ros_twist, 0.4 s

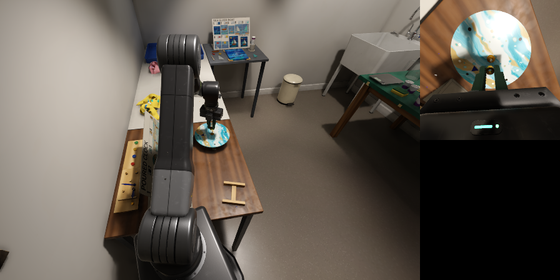R 558 -338 114, -1 0 -100, -70 -72 1, 16. Base. Camera -95 -36 775, 62 -28 -73, -41 -91 0

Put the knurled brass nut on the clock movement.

twist: {linear: {x: 0.003, y: -0.016, z: -0.025}, angular: {x: 0.01, y: -0.01, z: 0.06}}
gripper: {position: 0.000}
cmd_vel: {linear: {x: 0.000, y: 0.000}, angular: {z: 0.000}}
